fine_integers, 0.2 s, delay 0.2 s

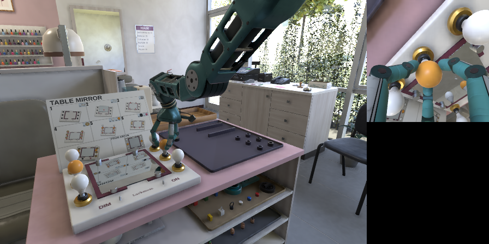R 558 -174 91, 2 26 -97, 4 96 26, 38, tips 0 -25 152, 25 14 152, -24 14 152. Base. Camera 21 375 427, 60 -74 -30, -78 -62 -2
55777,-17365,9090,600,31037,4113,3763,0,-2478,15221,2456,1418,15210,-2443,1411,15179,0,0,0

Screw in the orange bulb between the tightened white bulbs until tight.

55741,-17201,9162,14261,26313,3486,2231,0,-1244,14725,921,527,14507,-830,503,14478,0,0,4
